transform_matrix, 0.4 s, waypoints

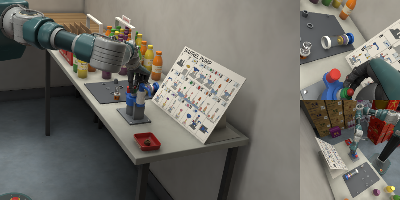R 485 -277 122, 0 0 -100, 97 24 0, 17, tips 15 30 124, 24 62 126, 7 62 125, -10 42 57, -22 42 51. Base. Camera -603 -1378 763, 67 62 -40, 71 -70 11
matrix: -0.241 0.970 -0.004 0.485 0.970 0.241 -0.004 -0.277 -0.003 -0.005 -1.000 0.122; gripper: 0.017; thumb: 0.015 0.030 0.124; index: 0.024 0.062 0.126; middle: 0.007 0.062 0.125; ring: -0.010 0.042 0.057; little: -0.022 0.042 0.051
base: 0.000 0.000 0.000

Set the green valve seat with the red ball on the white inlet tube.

matrix: -0.241 0.971 -0.004 0.486 0.971 0.241 -0.004 -0.277 -0.003 -0.005 -1.000 0.116; gripper: 0.003; thumb: 0.015 0.038 0.122; index: 0.023 0.059 0.125; middle: 0.006 0.058 0.124
